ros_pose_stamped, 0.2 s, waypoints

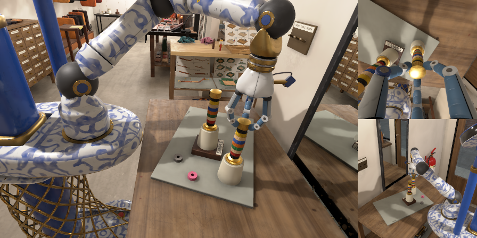R 531 -113 1090, 0 1 -100, -36 -93 -1, 29, tips 0 -22 146, 19 11 146, -21 12 146. Base. Camera 323 -561 1382, 6 84 -54, 100 -3 6
pose: {position: {x: 0.5314, y: -0.1132, z: 1.0897}, orientation: {x: -0.983, y: 0.186, z: 0.002, w: 0.005}}
gripper: {position: 0.0291}
thumb: {thumb_x: 0.0000, thumb_y: -0.0219, thumb_z: 0.1464}
index: {index_x: 0.0194, index_y: 0.0107, index_z: 0.1461}
middle: {middle_x: -0.0205, middle_y: 0.0116, middle_z: 0.1460}
base: {forward: 0.0000, left: 0.0000, turn_left: 0.000}

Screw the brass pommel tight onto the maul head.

pose: {position: {x: 0.5311, y: -0.1141, z: 1.0886}, orientation: {x: -0.901, y: 0.433, z: 0.003, w: 0.005}}
gripper: {position: 0.0142}
thumb: {thumb_x: 0.0000, thumb_y: -0.0080, thumb_z: 0.1403}
index: {index_x: 0.0032, index_y: 0.0023, index_z: 0.1377}
middle: {middle_x: -0.0047, middle_y: 0.0025, middle_z: 0.1383}
base: {forward: 0.0000, left: -0.0002, turn_left: 0.000}
